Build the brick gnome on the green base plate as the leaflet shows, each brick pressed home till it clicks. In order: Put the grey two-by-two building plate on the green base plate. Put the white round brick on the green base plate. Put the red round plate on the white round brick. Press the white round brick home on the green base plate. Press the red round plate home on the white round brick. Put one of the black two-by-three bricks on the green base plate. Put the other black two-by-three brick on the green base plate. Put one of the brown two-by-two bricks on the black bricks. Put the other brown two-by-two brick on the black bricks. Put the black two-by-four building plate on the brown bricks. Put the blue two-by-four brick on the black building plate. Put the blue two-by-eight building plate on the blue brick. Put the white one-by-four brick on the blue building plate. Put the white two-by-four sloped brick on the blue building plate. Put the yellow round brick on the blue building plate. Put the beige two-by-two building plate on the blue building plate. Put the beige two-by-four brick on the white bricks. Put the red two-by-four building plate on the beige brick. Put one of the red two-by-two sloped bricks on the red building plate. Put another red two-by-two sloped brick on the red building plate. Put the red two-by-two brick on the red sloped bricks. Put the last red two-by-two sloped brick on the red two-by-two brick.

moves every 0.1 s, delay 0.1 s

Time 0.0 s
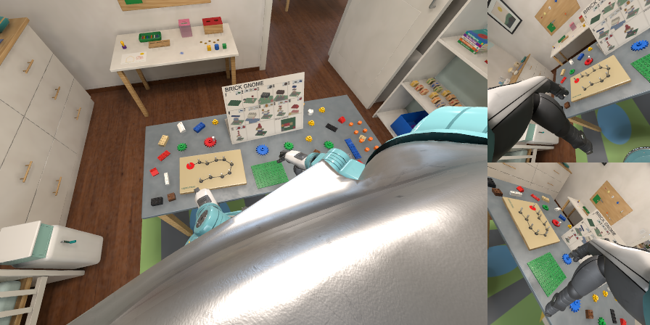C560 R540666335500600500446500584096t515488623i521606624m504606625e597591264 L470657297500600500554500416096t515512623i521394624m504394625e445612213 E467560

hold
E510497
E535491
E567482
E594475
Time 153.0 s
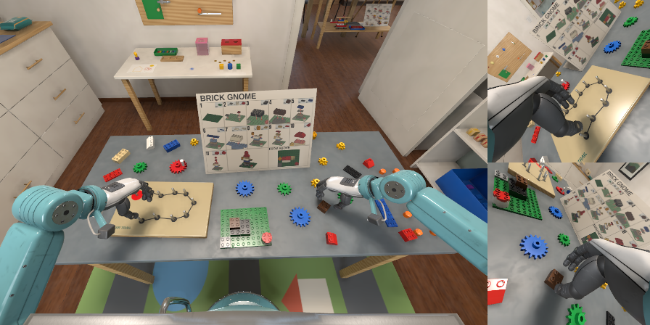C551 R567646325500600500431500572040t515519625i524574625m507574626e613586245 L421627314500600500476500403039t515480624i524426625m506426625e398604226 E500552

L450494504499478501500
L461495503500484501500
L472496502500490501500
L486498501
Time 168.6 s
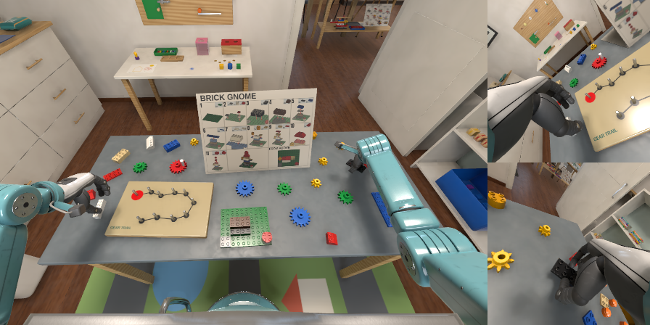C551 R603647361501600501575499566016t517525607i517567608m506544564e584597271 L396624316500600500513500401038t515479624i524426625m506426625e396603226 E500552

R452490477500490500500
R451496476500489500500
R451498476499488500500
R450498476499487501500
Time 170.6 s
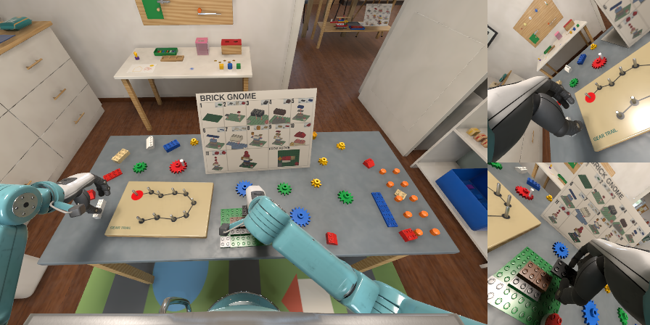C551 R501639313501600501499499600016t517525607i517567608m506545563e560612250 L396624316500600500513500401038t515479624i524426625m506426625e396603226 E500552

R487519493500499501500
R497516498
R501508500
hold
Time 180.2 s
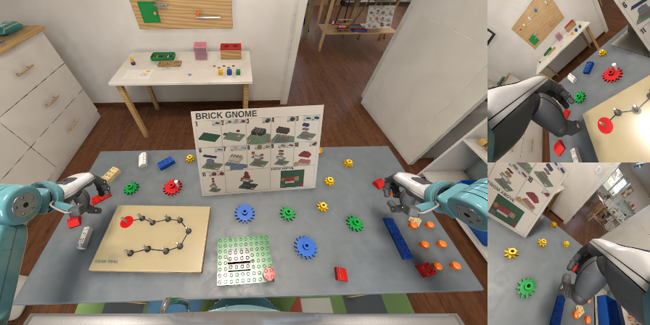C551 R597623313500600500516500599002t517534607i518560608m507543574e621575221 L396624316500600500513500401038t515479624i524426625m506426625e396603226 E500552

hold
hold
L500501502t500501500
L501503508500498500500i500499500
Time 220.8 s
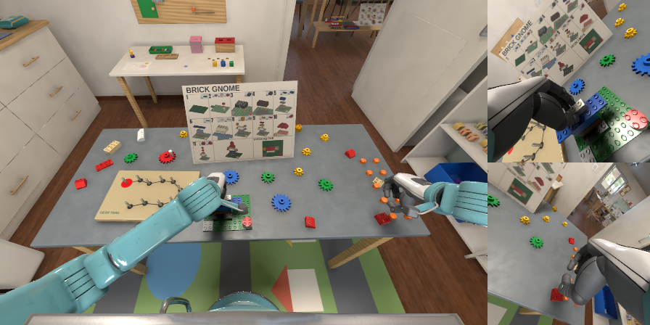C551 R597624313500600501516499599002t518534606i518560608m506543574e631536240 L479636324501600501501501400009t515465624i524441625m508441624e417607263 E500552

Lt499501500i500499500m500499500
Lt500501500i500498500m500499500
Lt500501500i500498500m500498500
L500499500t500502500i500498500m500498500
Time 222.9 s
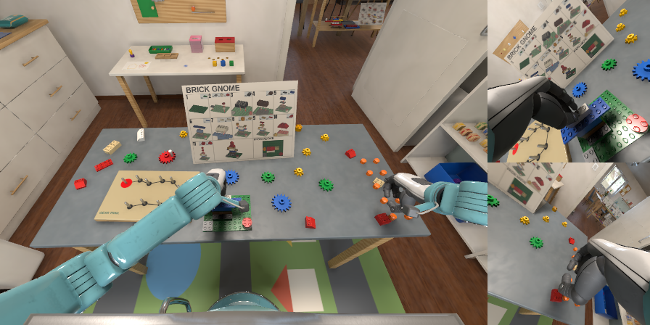C551 R597624313500600500516500599002t518534606i518560608m506543574e631536240 L479631323501600502501502400001t515461623i524445625m506445625e418606263 E500552

L499508498i500498501
L499511498t500501501m500497502
L499513497i500499500
L499515496m501496503
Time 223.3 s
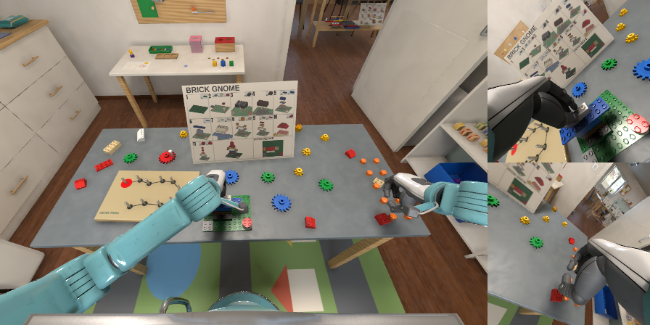C551 R597624313500600500516500599002t518534606i518560608m506543574e631536240 L479632324501600503501503400002t515462624i524444626m506446624e418607263 E500552

L498517496
L498518496
Lt500502501i500501500m500495504
hold
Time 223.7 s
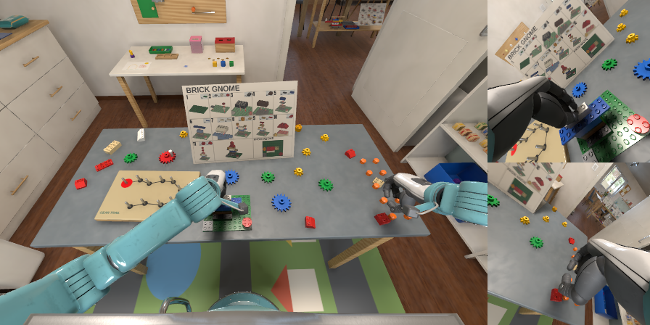C551 R597624313500600501516499599002t518534606i518560608m506543574e631536240 L479633324501600504501504400002t515462624i524443626m506445623e418607263 E500552

hold
L500498501499500500500t500506501i500498500m501491505
L501495500500500499500t500507501i500497499m501490505
L501488500m501491504
L500481499t500501500i500499500m500501499
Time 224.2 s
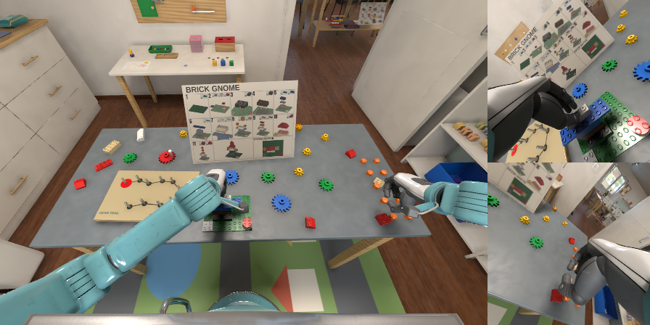C551 R597624313500600500516500599002t518534606i518560608m506543574e631536239 L479631323502600503501503400013t515467625i524441625m507437628e418607262 E500552

L500473500t500498499m499504497
L500473501m499504497
L500483500
L500493500m500501500
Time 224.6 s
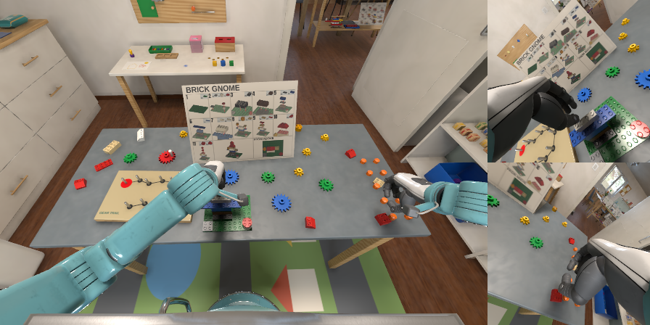C551 R597624313500600500516500599002t518534606i518560608m506543574e631536239 L479621324502600504501504400010t515466624i524440626m506440625e420606266 E500552

hold
hold
hold
Lt500505502i500493502m500503497
Lt500519503i499478503m499513485
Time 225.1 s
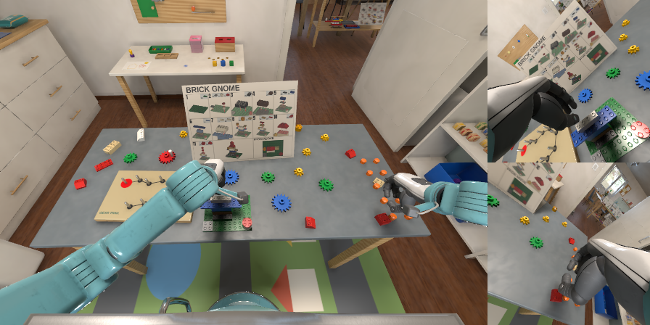C551 R597624313500600500516500599002t518534606i518560608m506543574e631536240 L479620324502600504501504400010t515466624i524440626m506441626e420605266 E500552

Lt500534501i497465501m499518467
Lt500538498i493464497m500511458
Lt500529496i494476495m501502467
Li494489496m501498483
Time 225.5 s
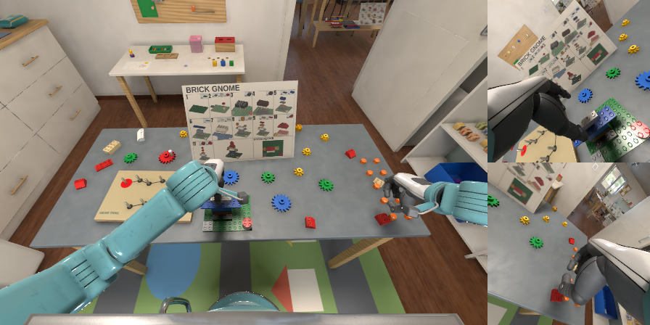C551 R597624313500600500516500599002t518534606i518560608m506543574e631536240 L479620324502600504501504400057t515502626i519401626m505458584e420605266 E500552

hold
hold
L489500499t500498501i499503501
L476500497500499500500t500492501i500509500
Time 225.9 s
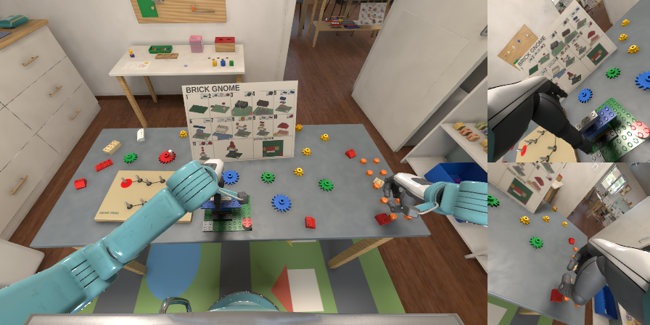C551 R597624313500600500516500599002t518534606i518560608m506543574e631536240 L479620324502600504501504400070t515512623i515398625m506457575e420605266 E500552

L461500495500497500500t500489501i500510500e467495486
L450501494500495500500t500488501i500503500e459492481
L442501494499493500500t500494501i500499500e454489476
L438500493499492500500t500501500i500504501m500500499
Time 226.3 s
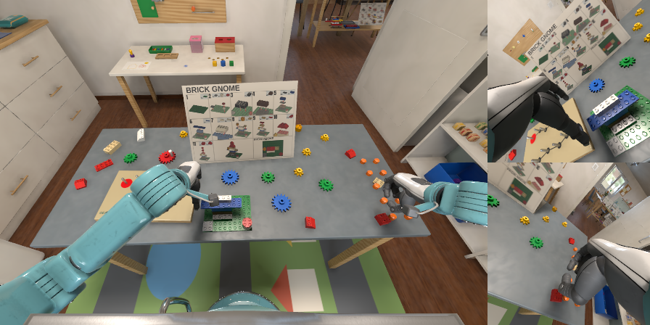C551 R597624313500600500516500599002t518534606i518560608m506543574e631536239 L461620322502600504506504400053t515499626i515406626m506457574e407604261 E500552

L437500493499492500500t500507498i500501500m500499500
L437500493500491501500t500500499i500502500m500499500
L437500493500490501500t500499499m500500501
L437500492499490500500t500497500
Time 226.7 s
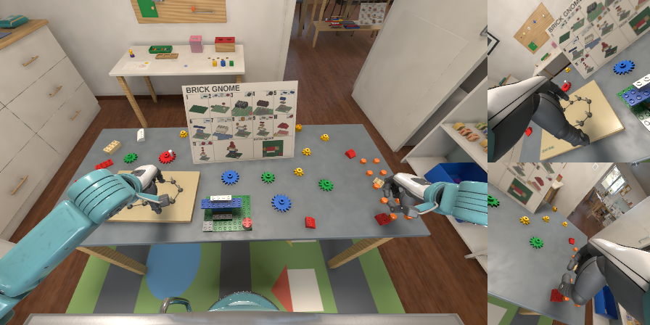C551 R597624313500600500516500599002t518534606i518560608m506543574e631537239 L434620319501600503519503402054t515502625i515408626m506456574e388596248 E500552

L437500493499490500500t500501500i500499500e464464469
L437500493499489501500t500496500i500504500m500500498e468462470
L437500493499489501500t500499500i500500499m500500499
L438500493500489500500t500499500i501500500
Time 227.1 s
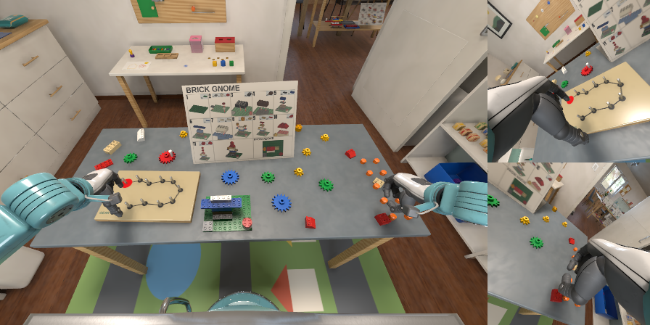C551 R597624313500600500516500599002t518534606i518560608m506543574e631536239 L408620317501600502533502406051t515499625i515411626m506456574e373582235 E500552

L438500493500489500500t500494500i500505500m500500498
L437500493499489501500t500499500i500499500m500500501
L436500493499489501500m500500501
L436500493500489501500
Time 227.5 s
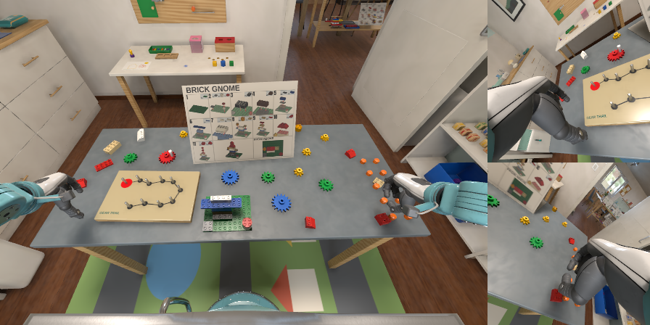C551 R597624313500600500516500599002t518534606i518560608m506543574e631536239 L381620314501600502548501412047t515496625i515411626m506456574e367571223 E500552

L437500492500489501500
L437500492499489500500
L437501493499490500500
L437500493500491501500e496493503
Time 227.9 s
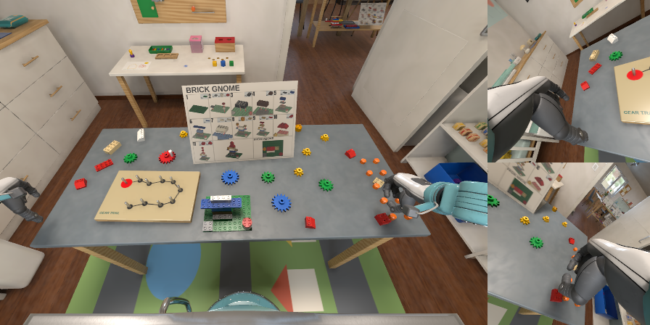C551 R597624313500600500516500599002t518534606i518560608m506543574e631536239 L354620311502600501561500421050t515498625i515409625m506456574e368571218 E500552

L437500493500491501500
L438500493500492501500
L441499494500493501500
L446499494500494501500
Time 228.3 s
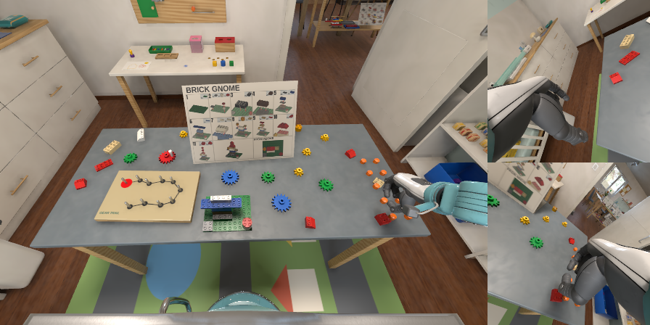C551 R597624313500600500516500599002t518534606i518560608m506543574e631536240 L328620309501600501570500428050t515498625i515409625m506456574e366568220 E500552

L457500495500496501500
L470500497500498501500
L485500499e496492507
L495500500500499500500e498495503
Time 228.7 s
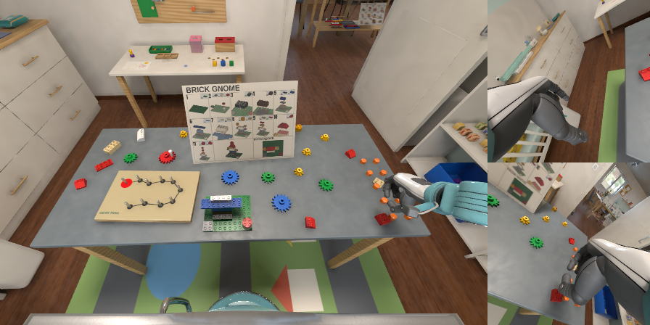C551 R597624313500600500516500599002t518534606i518560608m506543574e631536239 L311620307501600501573500432050t515498625i515409625m506456574e364564226 E500552

L500500500
hold
hold
hold
B502500497
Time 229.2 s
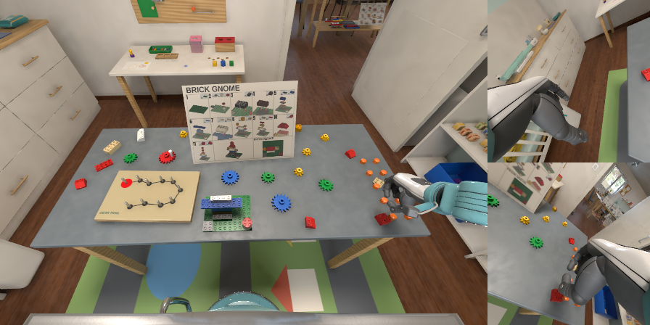C551 R597624313500600500516500599002t518534606i518560608m506543574e631537239 L311620307501600501574500433050t515498625i515409625m506456574e364563227 E500552

B506501486
B512502472
B519503458
B524504446
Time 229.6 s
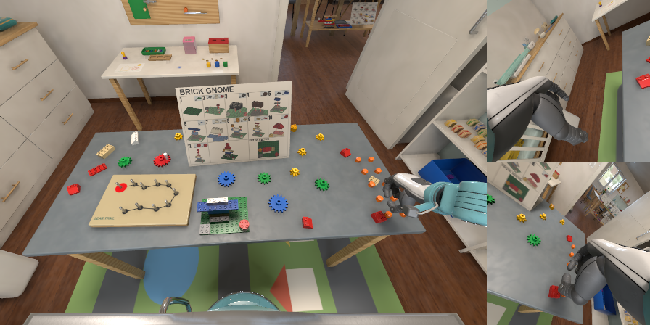C551 R597624313500600501516500599002t518534606i518560608m506543574e631537240 L311620307501600501574500433050t515498625i515409625m506456574e364563228 E500552

B528505437
B531505431
B532504429
B532504430
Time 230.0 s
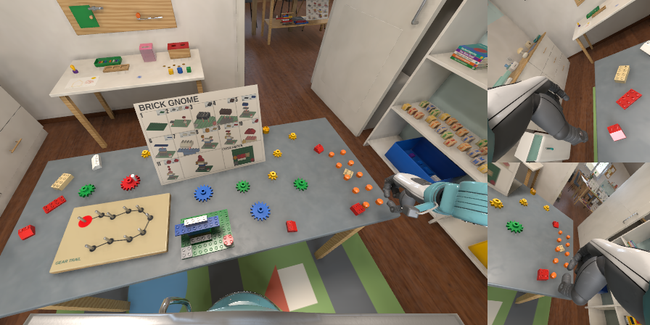C551 R597624313500600501516500599002t518534606i518560608m506543574e631537240 L311620307501600501574500433050t515498625i515409625m506456574e364563227 E500552

B530504434
B526504441
B521503451
B516502464
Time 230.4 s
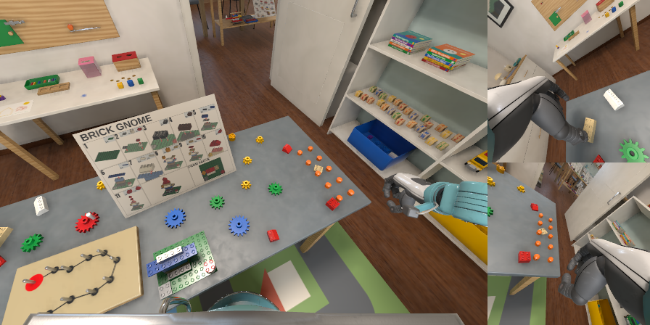C551 R597624313500600500516500599002t518534606i518560608m506543574e631536239 L311620307501600500574500433050t515498625i515409625m506456574e364563227 E500552

B510502478
B504501491
hold
hold
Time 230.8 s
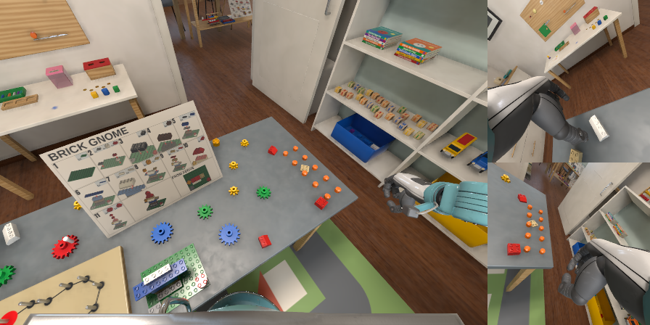C551 R597624313500600500516500599002t518534606i518560608m506543574e631536239 L311620307501600500574500433050t515498625i515409625m506456574e364563227 E500552

hold
hold
hold
hold
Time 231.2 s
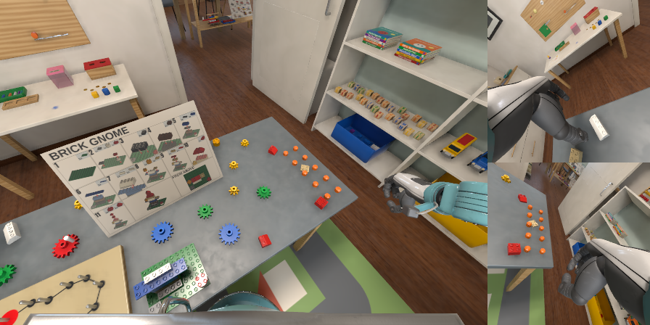C551 R597624313500600500516500599002t518534606i518560608m506543574e631537239 L311620307501600501574500433050t515498625i515409625m506456574e364563227 E500552

L500513500
L501527501499500501500
L501534501
L501533501
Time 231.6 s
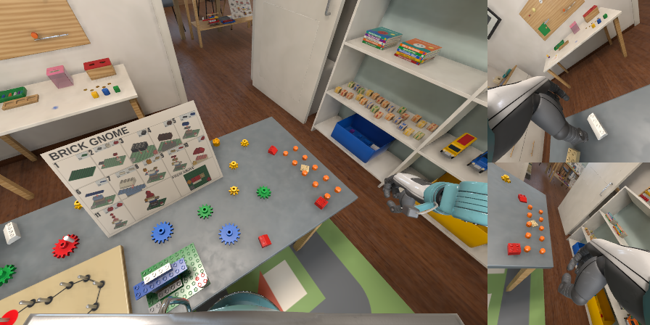C551 R597624313500600500516500599002t518534606i518560608m506543574e631537239 L311626307501600500574500433050t515498625i515409625m506456574e364564228 E500552

L500534501
L500534500
L500529500
L501522500
